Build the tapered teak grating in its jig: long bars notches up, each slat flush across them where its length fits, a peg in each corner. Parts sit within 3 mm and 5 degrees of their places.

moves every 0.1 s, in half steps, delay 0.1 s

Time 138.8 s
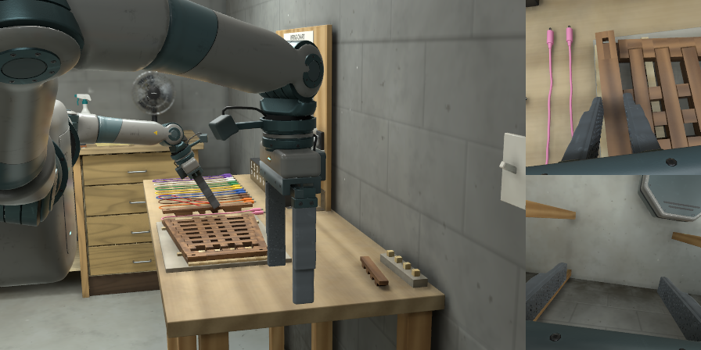C511 R510576450500600500479500598128e450495390 L462626752549586511523500403029e360553696

hold
hold
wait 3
L499494496
hold
L499494496
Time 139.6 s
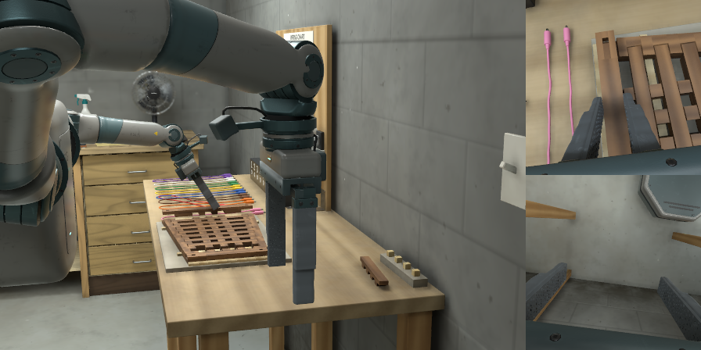C511 R510576450500600500479500598128e450495390 L462626752549586511522500402029e360553696

L499496496
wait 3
L500498498
L500502498498502500500
L500506498
L500510498
L500510498
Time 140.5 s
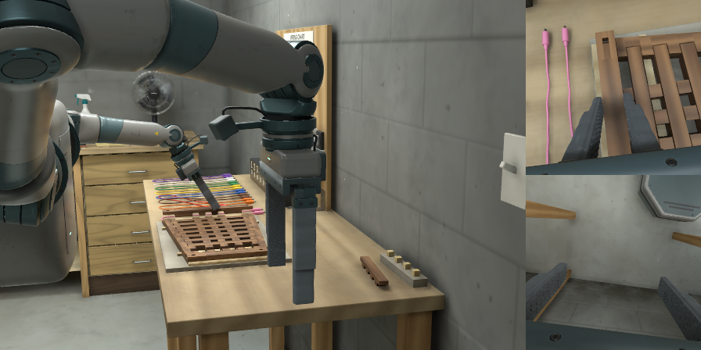C511 R509576450500600500479500598128e450495390 L462627752549587510521500402029e361553696

L498510499
L498510499
L497510497
L499510496
L500508498
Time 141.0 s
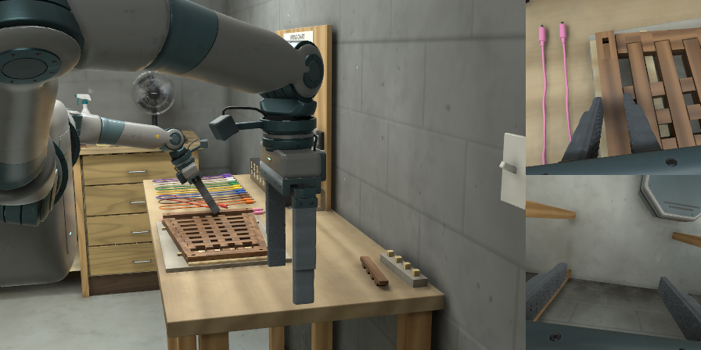C511 R509576450500600500479500598128e450495390 L462630752549587510521500402029e361553697

L500508498
L498508499
L498508499
hold
hold
